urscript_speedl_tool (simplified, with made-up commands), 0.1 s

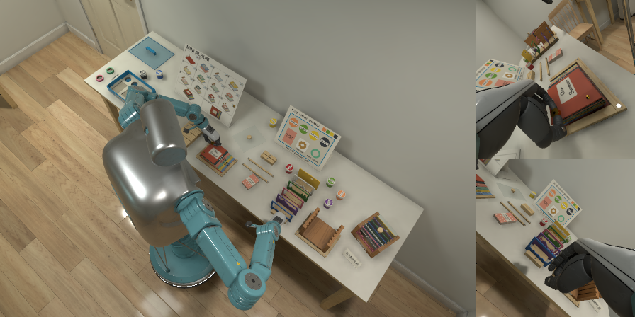R 172 1466 487, 0 100 0, 61 0 79, 11, tips 15 33 125, 22 60 126, 4 60 125. L -118 1608 985, 0 100 0, -89 0 46, 5, tips 17 -32 106, 18 -60 108, 7 -45 63. Base. Camera 2438, 1 87 49, 100 -1 0

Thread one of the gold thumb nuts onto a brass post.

right: speedl(in_tool([0.000, 0.000, 0.000, 0.00, 0.00, 0.00]), a=5)
right: rq_move(224)
right: set_thumb([0.000, 0.000, 0.000])
right: set_index([0.000, 0.000, 0.000])
right: set_middle([0.000, 0.000, 0.000])
left: speedl(in_tool([-0.001, -0.012, -0.009, 0.02, -0.01, 1.84]), a=5)
left: rq_move(255)
left: set_thumb([0.000, 0.000, 0.000])
left: set_index([0.000, 0.000, 0.000])
left: set_middle([0.000, 0.000, 0.000])
set_base([0.000, 0.000, 0.00])
